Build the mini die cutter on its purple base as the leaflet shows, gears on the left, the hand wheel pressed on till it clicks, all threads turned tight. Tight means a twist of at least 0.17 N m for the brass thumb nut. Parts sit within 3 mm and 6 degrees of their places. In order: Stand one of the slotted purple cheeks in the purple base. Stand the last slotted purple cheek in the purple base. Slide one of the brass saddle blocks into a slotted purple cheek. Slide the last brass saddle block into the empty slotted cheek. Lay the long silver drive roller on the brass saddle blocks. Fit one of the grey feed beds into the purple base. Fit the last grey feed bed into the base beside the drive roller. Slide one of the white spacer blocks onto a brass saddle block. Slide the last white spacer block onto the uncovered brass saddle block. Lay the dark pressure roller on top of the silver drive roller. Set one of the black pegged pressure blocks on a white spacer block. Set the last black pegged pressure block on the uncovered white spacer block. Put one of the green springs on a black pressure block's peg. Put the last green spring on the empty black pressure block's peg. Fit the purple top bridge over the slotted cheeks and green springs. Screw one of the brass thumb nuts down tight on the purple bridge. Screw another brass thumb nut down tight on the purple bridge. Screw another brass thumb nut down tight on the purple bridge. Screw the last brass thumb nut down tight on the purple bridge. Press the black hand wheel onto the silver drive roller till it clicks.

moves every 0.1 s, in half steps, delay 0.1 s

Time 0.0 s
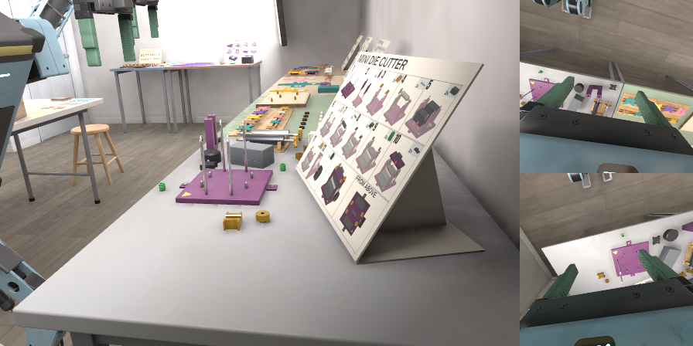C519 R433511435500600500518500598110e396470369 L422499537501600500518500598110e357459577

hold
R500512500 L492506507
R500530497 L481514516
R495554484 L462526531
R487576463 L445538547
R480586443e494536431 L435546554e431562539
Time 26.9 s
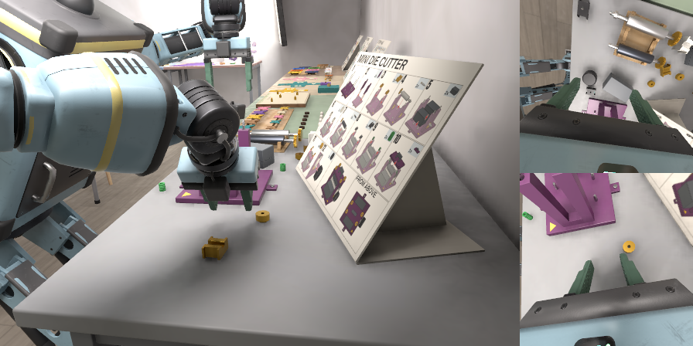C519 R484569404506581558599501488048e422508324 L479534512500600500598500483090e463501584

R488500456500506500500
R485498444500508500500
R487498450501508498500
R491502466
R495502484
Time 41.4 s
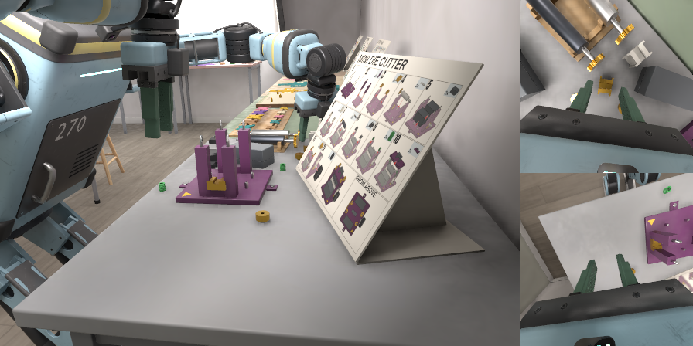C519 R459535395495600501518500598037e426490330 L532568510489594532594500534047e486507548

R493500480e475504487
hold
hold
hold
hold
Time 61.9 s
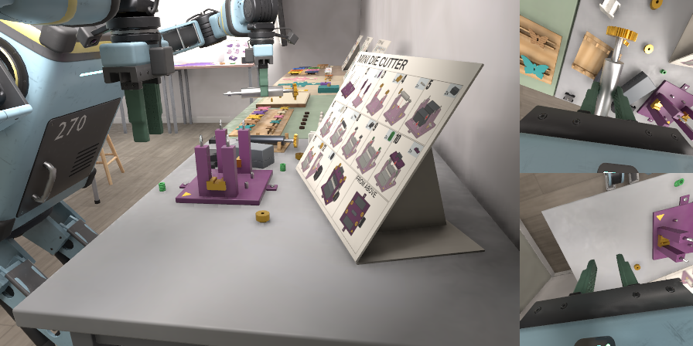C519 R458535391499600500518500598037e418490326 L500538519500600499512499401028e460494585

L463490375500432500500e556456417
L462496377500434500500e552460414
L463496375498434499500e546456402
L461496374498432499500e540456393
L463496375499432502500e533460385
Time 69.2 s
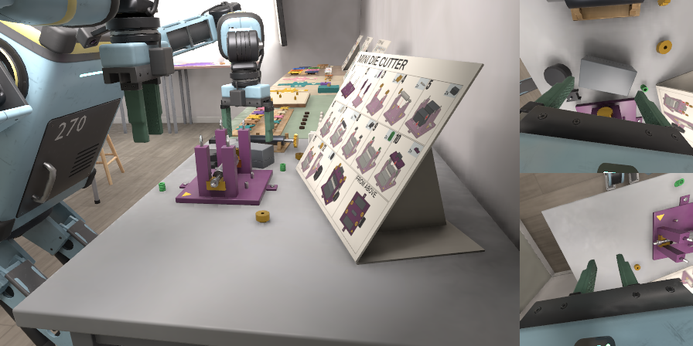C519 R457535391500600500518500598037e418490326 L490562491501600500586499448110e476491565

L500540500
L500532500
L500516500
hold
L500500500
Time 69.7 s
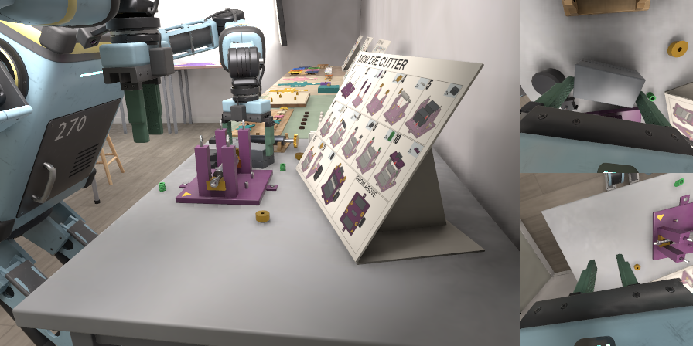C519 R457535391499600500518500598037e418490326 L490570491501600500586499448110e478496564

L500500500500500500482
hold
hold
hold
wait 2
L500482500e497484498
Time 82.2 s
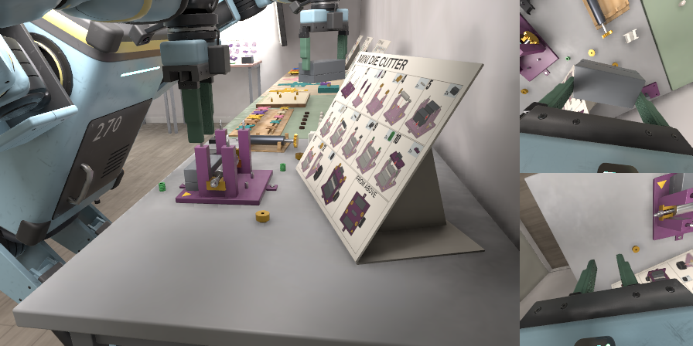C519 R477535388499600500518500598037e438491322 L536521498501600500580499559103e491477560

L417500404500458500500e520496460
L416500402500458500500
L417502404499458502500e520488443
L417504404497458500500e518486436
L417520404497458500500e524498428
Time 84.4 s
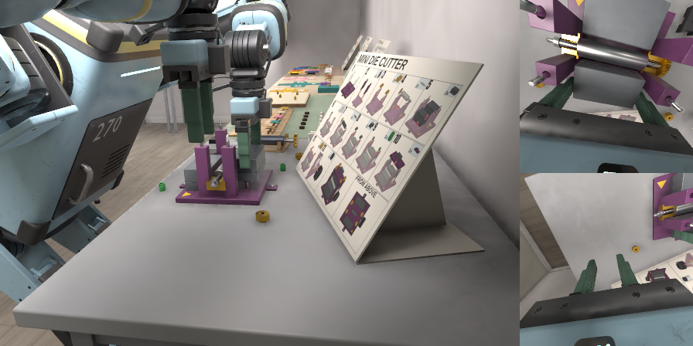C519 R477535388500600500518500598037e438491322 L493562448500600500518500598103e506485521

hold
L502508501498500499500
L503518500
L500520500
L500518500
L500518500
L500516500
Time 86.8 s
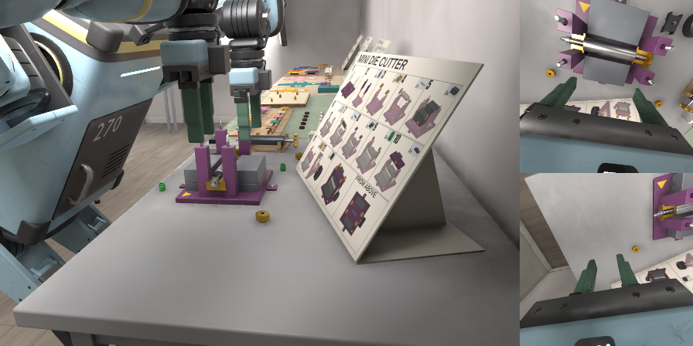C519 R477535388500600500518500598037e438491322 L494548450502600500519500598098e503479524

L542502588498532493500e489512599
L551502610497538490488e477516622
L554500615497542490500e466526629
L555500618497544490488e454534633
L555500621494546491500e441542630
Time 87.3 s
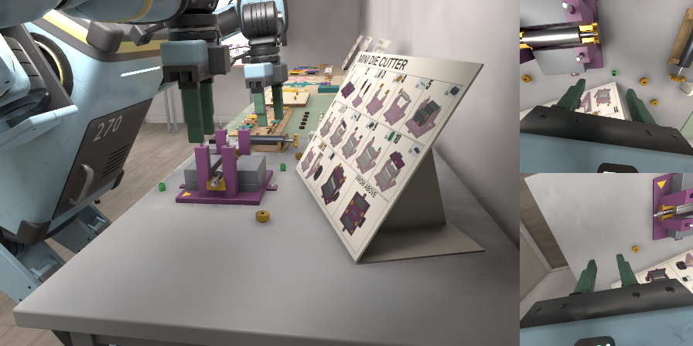C519 R477535388499600500518500598037e438491322 L506548475508600495550501587066e499483551

L560498617494548491488e433546620
L568500613493550492500e432550602
L587500597492554491500e446540569
L610500569490556493500
L625500536490556493500
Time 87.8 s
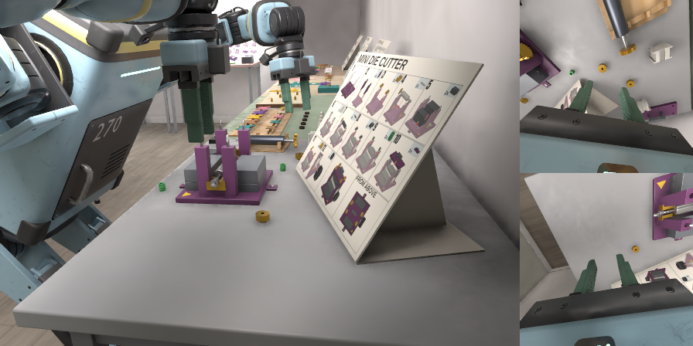C519 R477535388500600500518500598037e438491322 L525548504511598483583501555049e482495580

L632500503489552494500
L629502481489548494500e560504435
L617508473491542496500
L607516473492538497500
L596538474492534497500
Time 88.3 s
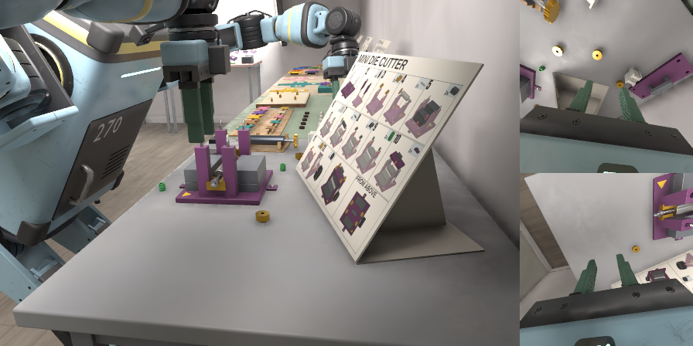C519 R477535388500600500518500598037e438491322 L558549505504595470599501514049e493499569

L582558476494528498500
L564562480494522498500
L539554484497514498500
L518538489498506499500
L506516492
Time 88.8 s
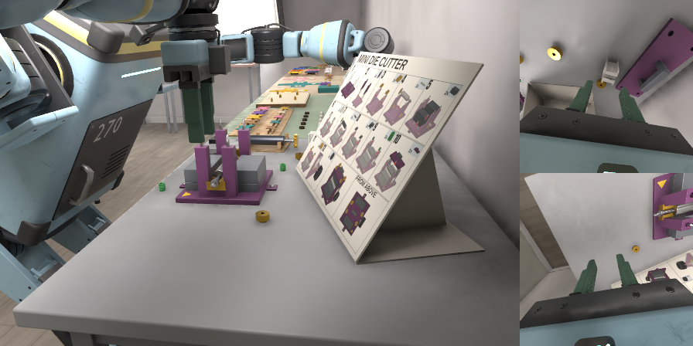C519 R477535388500600500518500598037e438491322 L575562501498594466600500494049e505508550

hold
hold
hold
hold
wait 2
L500518503501502498500e500500500
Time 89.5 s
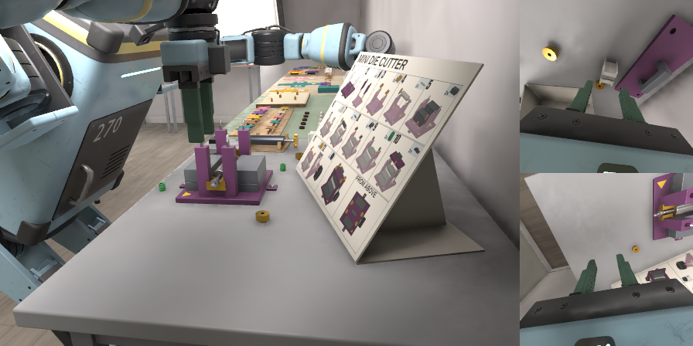C519 R477535388500600500518500598037e438491322 L575563501498594466600500494049e505510548

L501534506
L500542503
L500540500
L501522498
L500508500
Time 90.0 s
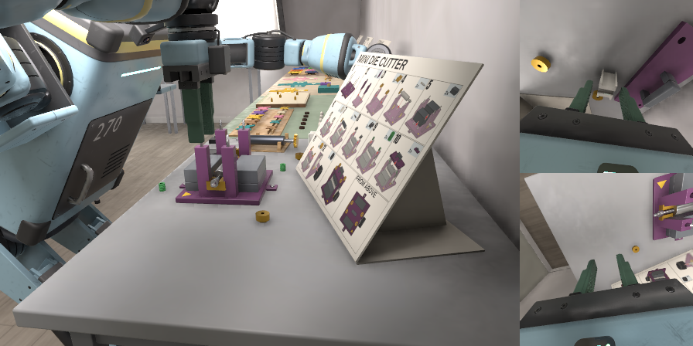C519 R477535388499600500518500598037e438491322 L576572501498594466600499493049e505512548

hold
L500500500500500500467
hold
hold
hold
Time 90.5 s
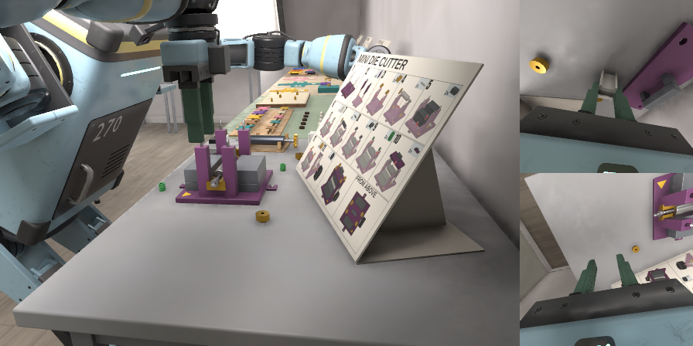C519 R477535388500600500518500598037e438491322 L576572501498594466600499493027e505513548

hold
hold
R498500489 L500484500
R495500476 L497462500
R492500457 L489426502500504500500
R492500444 L476400505500508500500e487448525
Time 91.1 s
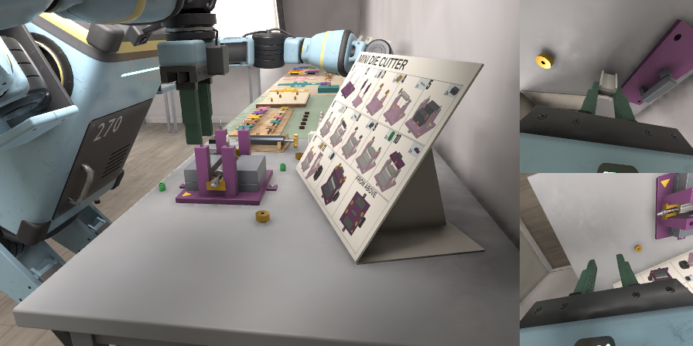C519 R477535384499600500518500598037e436492321 L575566501498594466600499492027e505511548

R493500452 L448386509500518500500e478438543
R495500466 L419384515500526500500
R496498485 L397398521499534502500
L383414523499538502500
R500500500 L376444523500540503500e449482569
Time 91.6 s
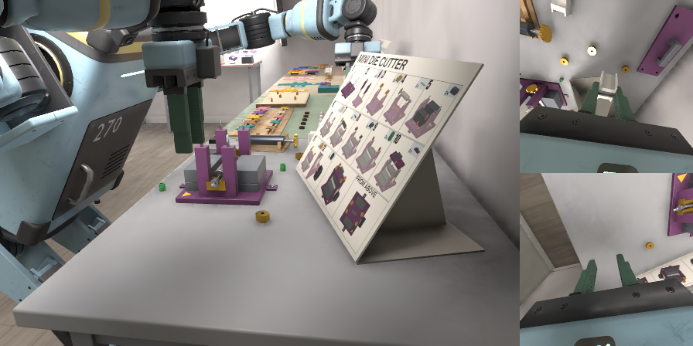C519 R475535375500600500518500598037e427496317 L556538505492594467596498471027e498498562

L371470519500544503500e451492563
L364490501500550503500e456500552
L362498477500554503500e472500531
L373500443500556503500
L390500416500556503500
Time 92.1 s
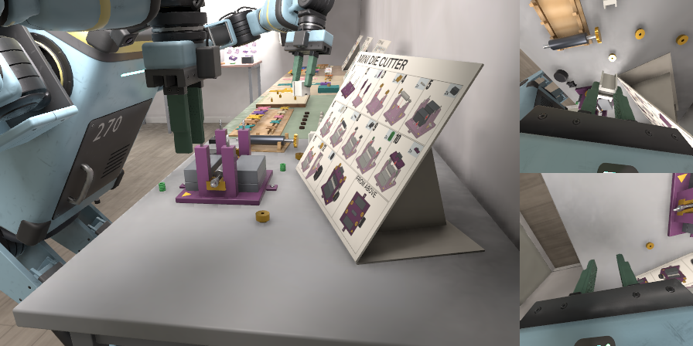C519 R475535375499600500518500598037e427495317 L521532504479594474575499433027e486496576

L412502397500552503500
L429500390499546502500e552478424
L435500387499542502500
L437500391499542502500
L437502391499542502500e547486386
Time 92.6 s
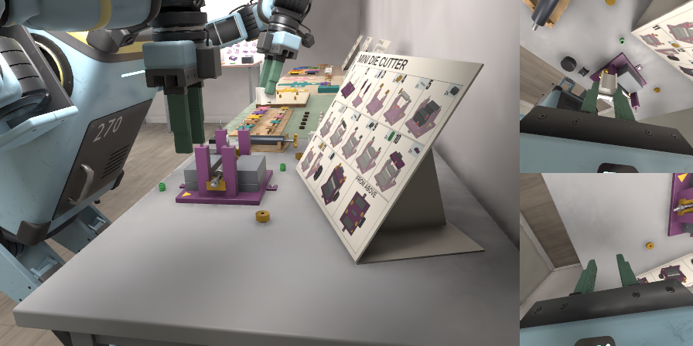C519 R475535375499600500518500598037e427496317 L500532476469594487539500408027e497492560

L438500389497542500500e538482379
L439500390498542499500e529486374
L438502392500542500500e519490370
L442504397499538502500e509496370
L446510405499536502500e501504381
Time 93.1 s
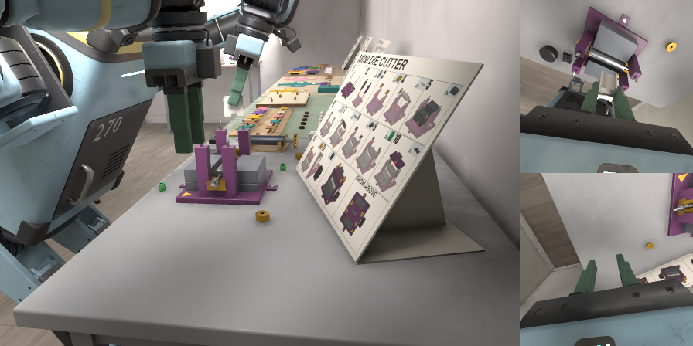C519 R475535375499600500518500598037e427496317 L484532447466594500501501400027e506488527

L460522430498528499500e497508410
L475528457498516499500
L492520481497506500500
L499508494
L500500500500500500500
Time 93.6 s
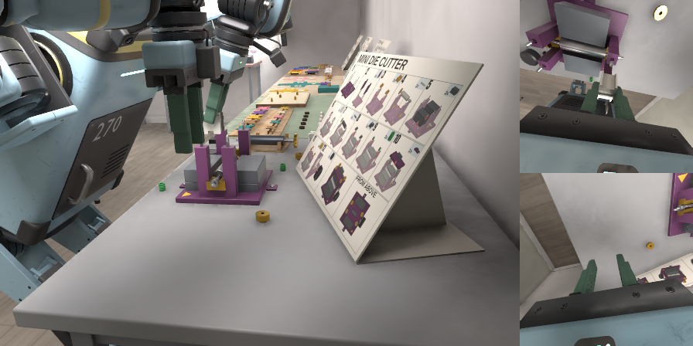C519 R475535375499600500518500598037e427495317 L476537434467594505483500401027e506490506

hold
L500500500
hold
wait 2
L502504501494500505500
L505510504487500510500
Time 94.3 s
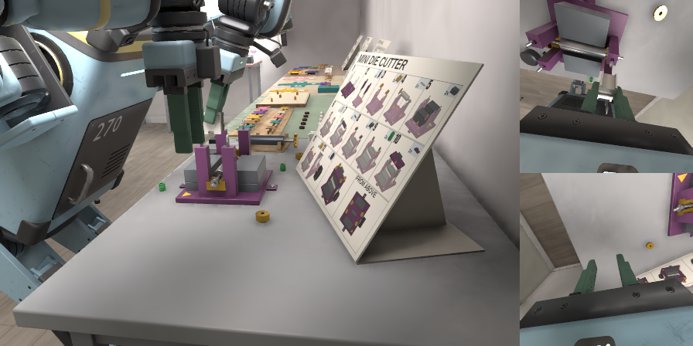C519 R475535375499600500518500598037e427495317 L476537434467594506483500401027e506490506

L505518506486500512500
L502522504489500512500
L500522503492500507500
L499520502496500505500
L500514500
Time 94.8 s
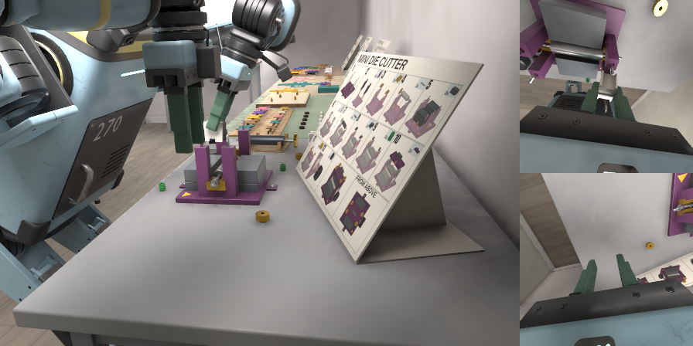C519 R475535375499600500518500598037e427495317 L477542434459591496483488402027e509498513

L500510500500500500500
L501506498
L502502497
L505502494e500494497
L505502494
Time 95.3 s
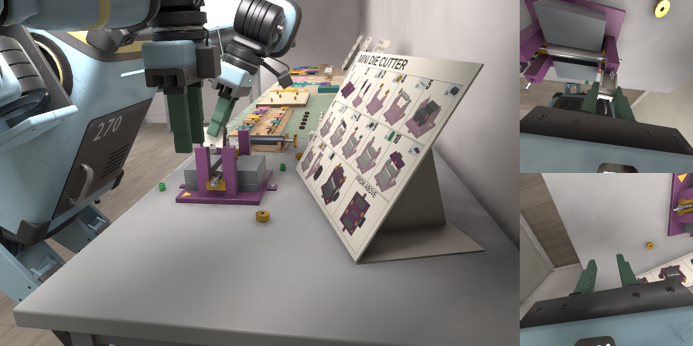C519 R475535375500600500518500598037e427495317 L477544434458591496483488402027e509500513

L504504495504500495500
L502504497506500492500
L501506496508500489500
L500508497511500488500
L498508499510500490500
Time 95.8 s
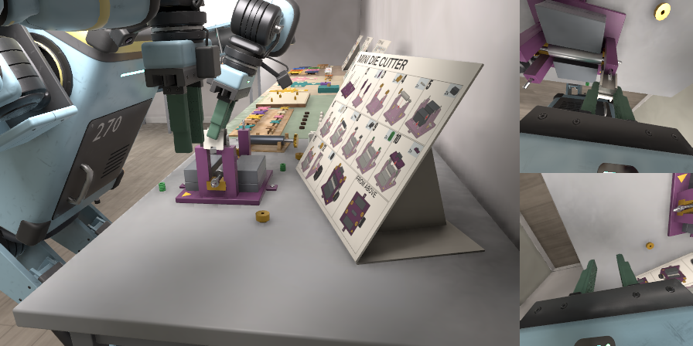C519 R475535375500600500518500598037e427495317 L477545433461592500483493402027e508497509

L500506500507500490500
L499502502
hold
L500500500
hold
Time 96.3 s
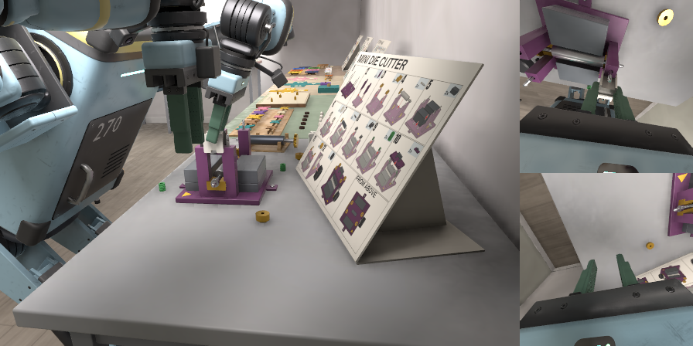C519 R475535375499600500518500598037e427495317 L477546433467594505483500401027e507495506

L500502500
L500514500
L500528500
L498540499e502516497
L498544499e502514494
L500534500e501514496
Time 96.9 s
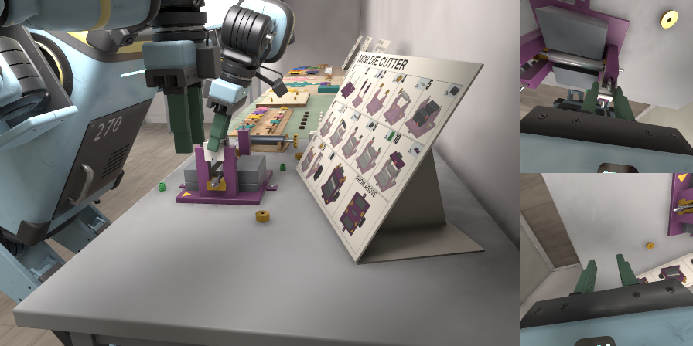C519 R475535375499600500518500598037e427496317 L477552433467594505483500401027e508498506

L501522498500500500500
L500518500
L500518500
L500518500
L500516500
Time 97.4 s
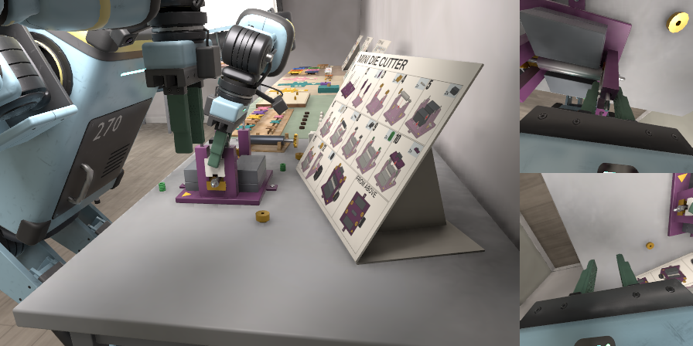C519 R475535375499600500518500598037e427495317 L477559433467594506483500402027e508501505

L500510500
hold
hold
L500502500500500500511
hold
hold
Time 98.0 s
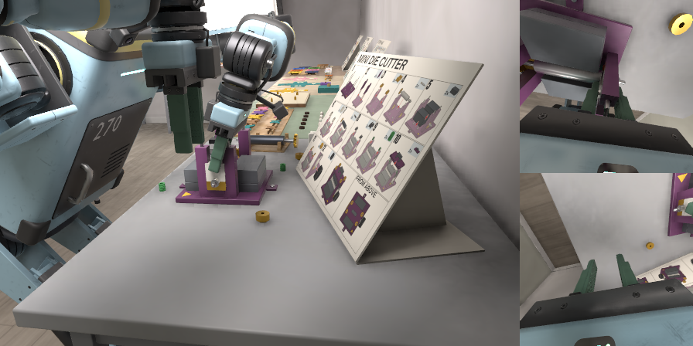C519 R475535375500600500518500598037e427495317 L477561433467594506483500402030e508502505

hold
L500492500
L500474500
L500446500
L502416501e492450504
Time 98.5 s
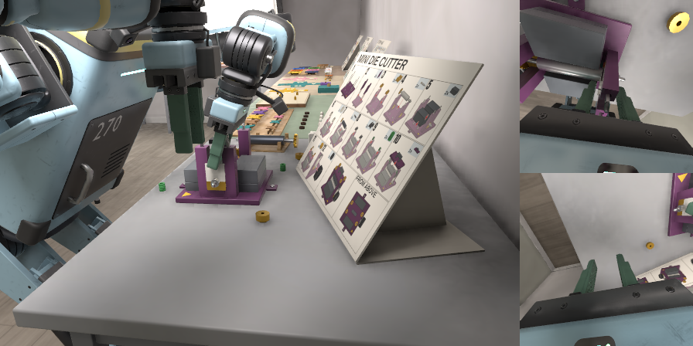C519 R475535375499600500518500598037e427495317 L476557433467594506483500402038e508502505

L508408513501494498500
L521424533500486497500
L539452559499474494504
L556480586499464492500e498478613
L565496603500456490504e491486630
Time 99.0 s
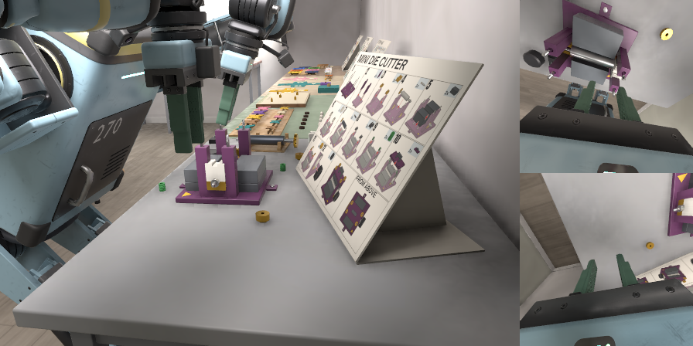C519 R475535375500600500518500598037e427496317 L482539442470595501497500400042e507491515

L569500608503454490500e481492633
L569502608503454490500e472500621
L571500610504454488500e463502620
L571502610506454489505e459504606
L571502610507454490500e455506594
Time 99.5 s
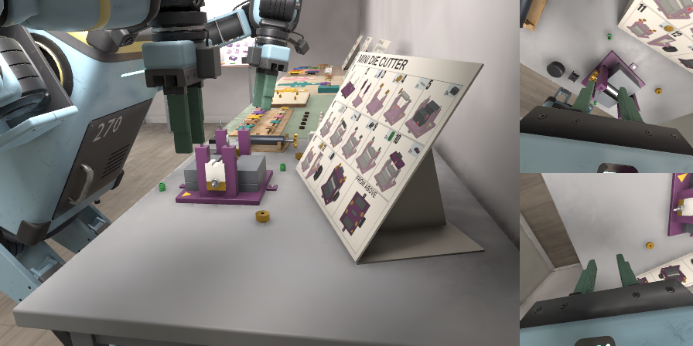C519 R475535375500600500518500598037e427496317 L501539472482598491539499408049e501489550

L569502611507454490500e452512589
L569500611507454490500e451510576
L569502611509454492500
L569508611509454492500
L569528611510452493500
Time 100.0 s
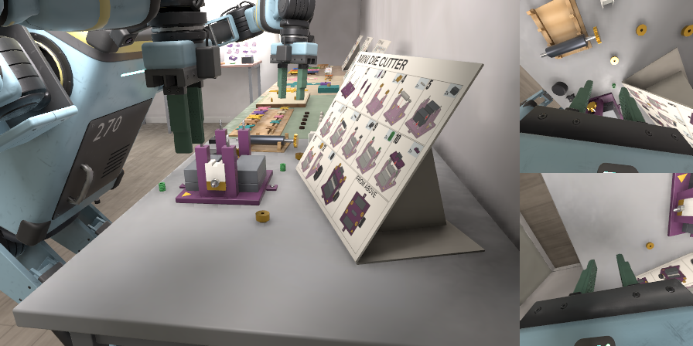C519 R475535375500600500518500598037e427495317 L519539502493599492574499433049e489492572

L568554610510454493500e469528539
L562576601512458494500e475528531
L551588585509466494500e486532519
L534580558507478498500e490526513
L519562529504488498500
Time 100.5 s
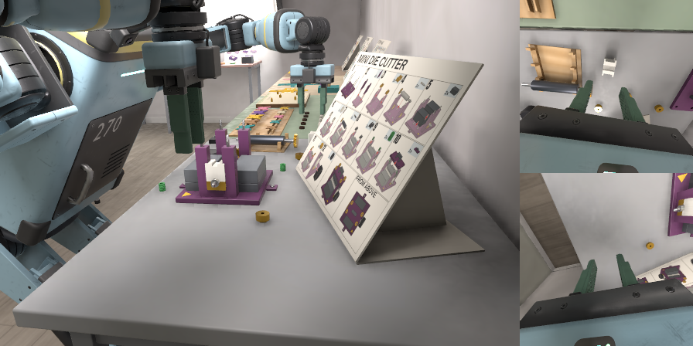C519 R475535375500600500518500598037e427495317 L535557528500600499594500465049e481500582

L508538509
hold
hold
hold
hold
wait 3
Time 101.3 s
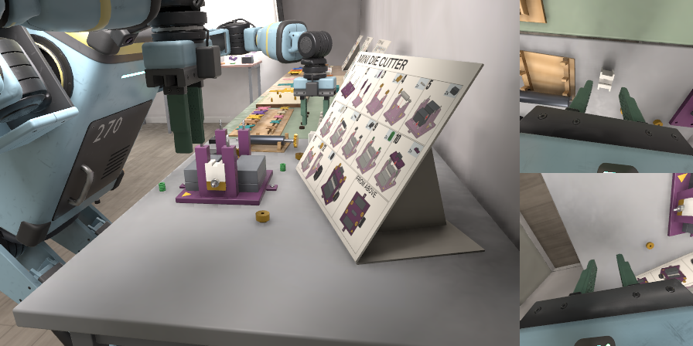C519 R475535375499600500518500598037e427496317 L536563530500600500595500468049e480503583

L499520502500498500500
L498538503
L498548503499498502500
L500542503
L500528500
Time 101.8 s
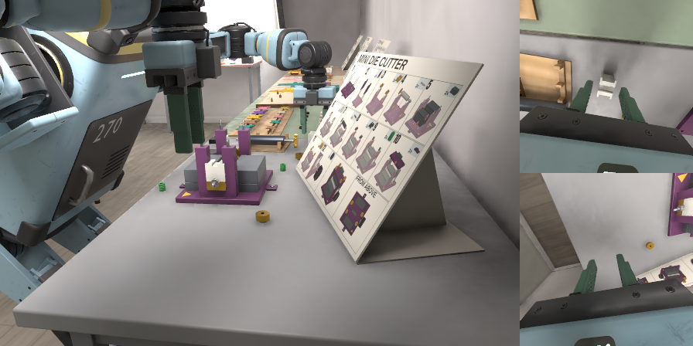C519 R475535375499600500518500598037e427496317 L536571531500600500595500469049e481505583

hold
hold
L500498500500500500467
hold
hold
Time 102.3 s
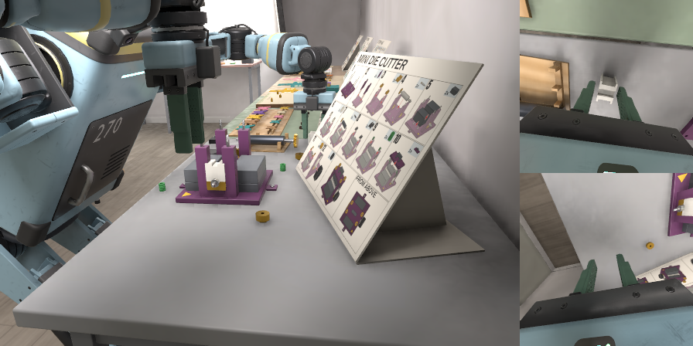C519 R475535375500600500518500598037e427496317 L536573531500600500595500469033e481506583

hold
hold
hold
L500482500
L498458499501502498500
L495422486501512498500
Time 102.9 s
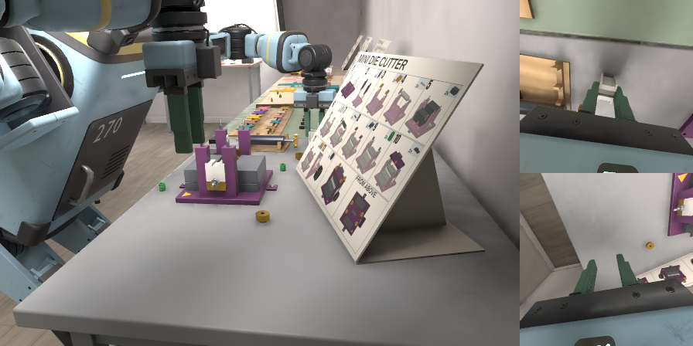C519 R475535375499600500518500598037e427496317 L536570531500600500595500469027e481506583

L491396468500524500500e504460491
L481398438500546500500e518452476
L473418413500564500500
L468454399502576501500
L469478395499580502500
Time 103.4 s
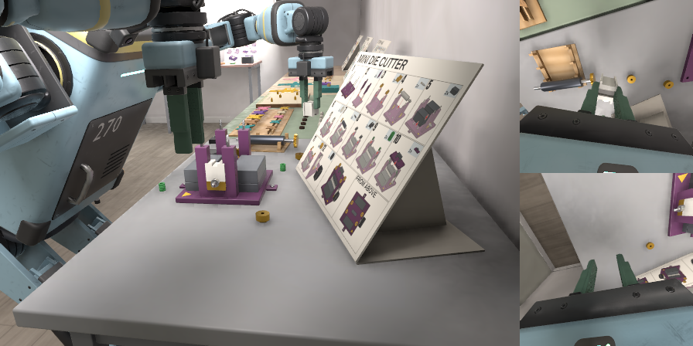C519 R475535375499600500518500598037e427495317 L532547516501600500576499435027e484497579

L467496396499578502500e543486445
L472500404500572500500e541486441
L476500428500556500500e531490451
L483500452499536502500
L493500480497516500500
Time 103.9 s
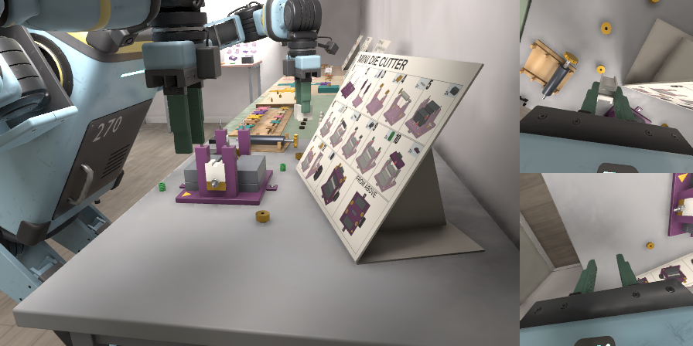C519 R475535375499600500518500598037e427495317 L524546492500600500523500403027e495493564

L499500494
hold
hold
B499500500
B492497500
B479491500
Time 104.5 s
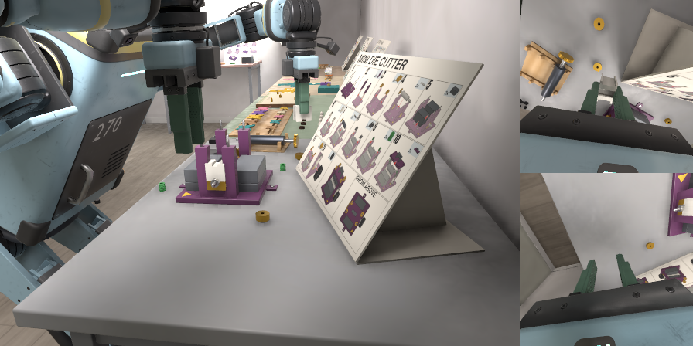C519 R475535375499600500518500598037e427495317 L524546490500600499519499402027e496493563

B465485500
B454480500
R494498498498500499500 B449478501
B449478501
B455480500
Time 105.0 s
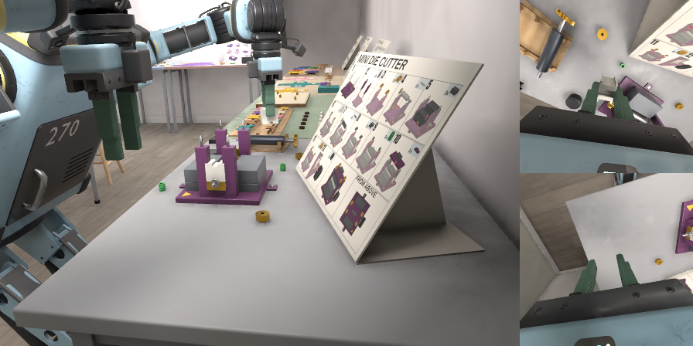C519 R452535370500600499518501598037e408495312 L500546485500600499519499402027e476493558

B465485500
B478491500
hold
hold
hold
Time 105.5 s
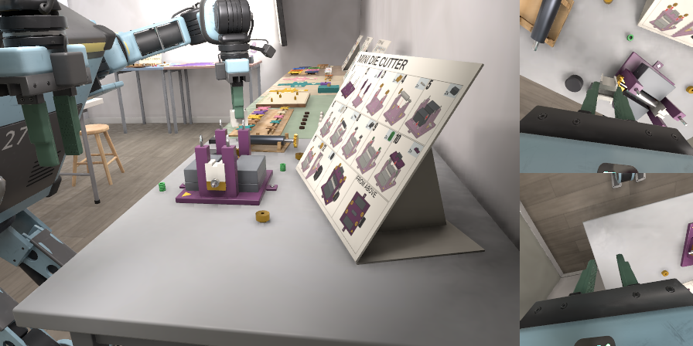C519 R438535367500600499518501598037e390495308 L486546482500600499519499402027e458493554

hold
hold
hold
hold
L498480493500504500500
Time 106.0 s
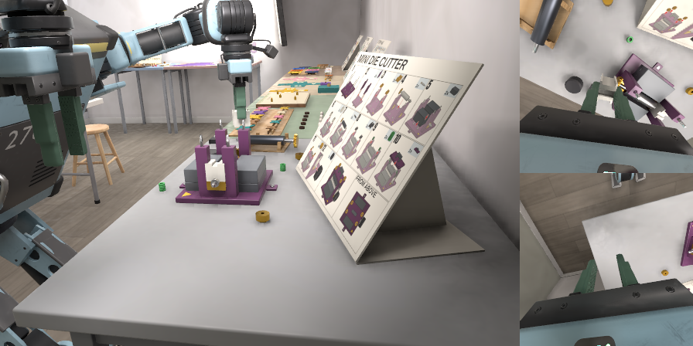C519 R439535367500600499518501598037e391495308 L487546482500600499519499402027e459493554

L492462484500512500500
L484458458500530500500
L478470439502546501500
L481484441502544501500e521484448
L487494458500532500500
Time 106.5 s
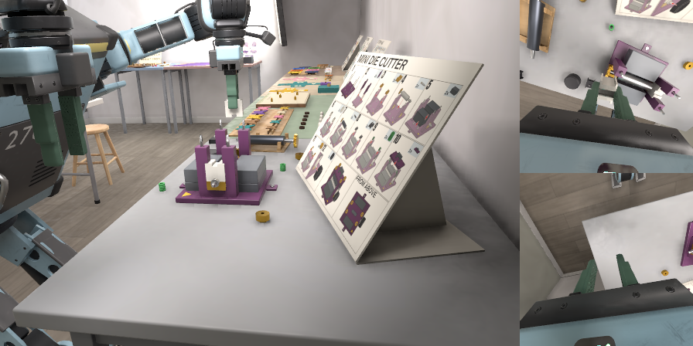C519 R439535367500600499518501598037e391495308 L483538472500600500494500400027e462490547

L494498478500518500500
L498500493
hold
hold
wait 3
L500506503492500504500
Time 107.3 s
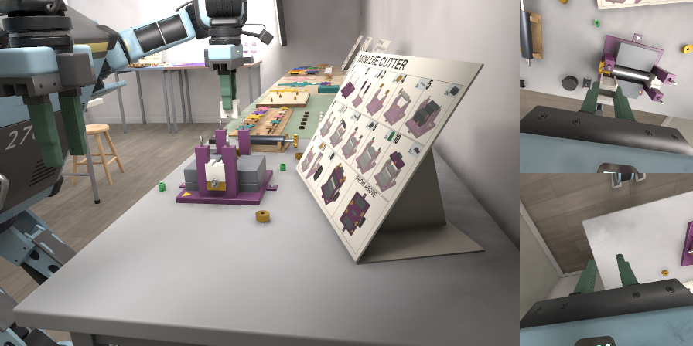C519 R439535367500600499518501598037e391495308 L482537468500600500483500402027e464489542

L502514504486498509500
L502520507486498512500
L501522506489500512500
L500522503492500507500
L500520500495500504500
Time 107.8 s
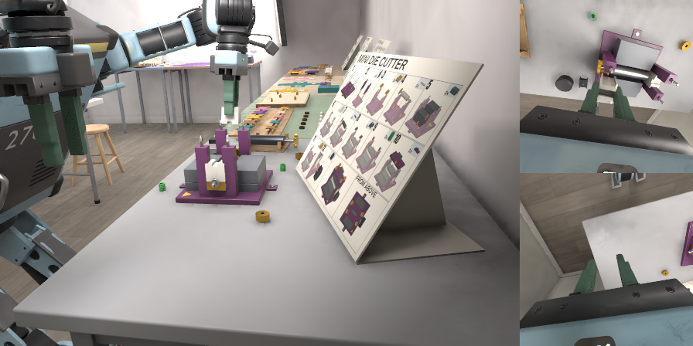C519 R439535367500600499518501598037e391495308 L482542469491599490484489402027e463494547

L499516502
L500510500
L501504498
L502502494
L503502492
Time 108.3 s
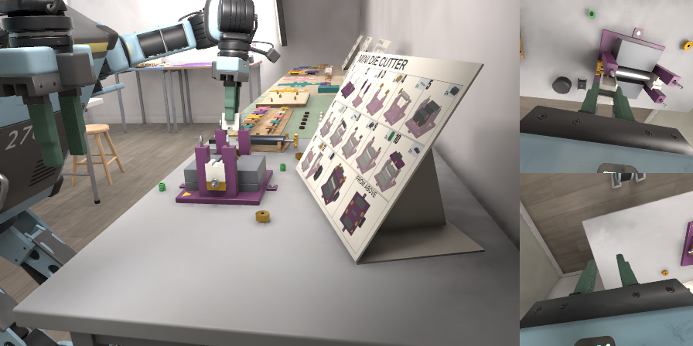C519 R439535367500600499518501598037e391495308 L482545469490599489484487402027e463496548

L505502494
L502502497502500497500
L501504496506500492500
L498506496510500490500e502482487
L497506498510500490500
